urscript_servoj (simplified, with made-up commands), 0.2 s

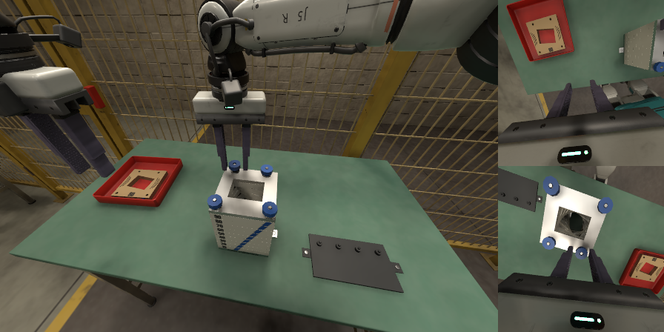R joints 124 -2 -112 69 -51 84 61, 468 42 207, 0 0 -100, -2 100 0, 40. L joints 129 61 -101 106 -65 107 -141, 388 306 262, 0 0 -100, -14 -99 0, 46. Torso joints 345. Base. Head 1 41. Camera 154 2 473, 76 1 -65, 2 -100 0
right: servoj([2.1585, -0.0262, -1.9534, 1.2064, -0.8821, 1.4646, 1.0625])
right: rq_move(176)
left: servoj([2.2588, 1.0622, -1.7625, 1.8490, -1.1286, 1.8736, -2.4634])
left: rq_move(164)
set_torso([0.345])
set_base([0.000, 0.000, 0.0000])
set_head([0.0189, 0.7134])

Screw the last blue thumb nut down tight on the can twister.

right: servoj([2.1197, -0.0114, -1.8919, 1.2067, -0.9450, 1.4983, 0.5919])
set_base([0.000, 0.000, 0.0002])
